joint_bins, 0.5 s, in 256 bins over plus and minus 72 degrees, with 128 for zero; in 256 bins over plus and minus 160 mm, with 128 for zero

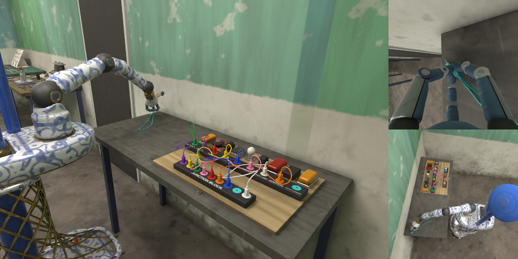R joints -21 68 -13 60 68 30 94, 758 271 53, 46 47 -76, -45 -61 -65, 5, tips 0 -7 144, 12 4 146, -12 3 146. Torso joints 577. Base. Camera -199 -1112 558, 65 66 -37, 72 -70 1

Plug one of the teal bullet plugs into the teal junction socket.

129 114 129 141 125 132 96 0 128 128 128 128 128 128 128 128 128 128 128 128 128
